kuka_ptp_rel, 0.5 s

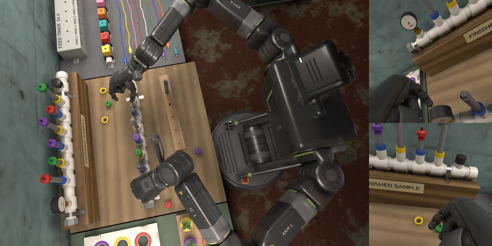R joints 112 52 -98 100 70 -53 83, 619 -181 137, 13 46 -88, 96 -27 0, 26, tips 14 19 124, 15 75 125, 7 44 74, -10 41 65, -21 39 60. L joints 105 34 -78 100 61 -96 76, 575 141 164, 0 0 -100, -97 -26 0, 24, tips 15 -20 124, 15 -75 126, 7 -43 74, -10 -41 66, -22 -39 59. Torso joints 181. Base. Camera 464 193 991, -6 -27 -96, -98 19 0

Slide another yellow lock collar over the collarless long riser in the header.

R: PTP_REL {A1 -4.10, A2 -3.94, A3 -1.16, A4 -6.83, A5 -12.23, A6 -7.46, A7 19.91}
R: GRIP(26.4)
R: SET_ring({ring_x 0.0, ring_y -1.0, ring_z 0.2})
L: PTP_REL {A1 0.02, A2 0.03, A3 0.02, A4 0.07, A5 0.01, A6 -0.04, A7 0.03}
